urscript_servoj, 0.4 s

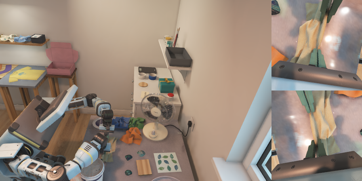R joints 141 27 -90 88 -72 77 -29, 591 -50 33, 0 35 -94, 100 0 0, 10. L joints 136 29 -82 89 -77 82 -30, 593 65 32, 0 -35 -94, -100 0 0, 2. Torso joints 164. Base. Camera 786 -988 1129, 0 86 -52, 100 3 6
servoj([2.4605, 0.4731, -1.5642, 1.5411, -1.2548, 1.3430, -0.5087]) # right
rq_move(232) # right
servoj([2.3651, 0.5002, -1.4304, 1.5453, -1.3375, 1.4369, -0.5174]) # left
rq_move(250) # left
set_torso([0.164])
set_base([0.000, 0.000, 0.0000])

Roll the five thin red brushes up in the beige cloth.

servoj([2.4502, 0.4840, -1.5685, 1.5682, -1.2642, 1.3308, -0.4962]) # right
rq_move(238) # right
servoj([2.3553, 0.5096, -1.4330, 1.5711, -1.3448, 1.4272, -0.5042]) # left
rq_move(244) # left
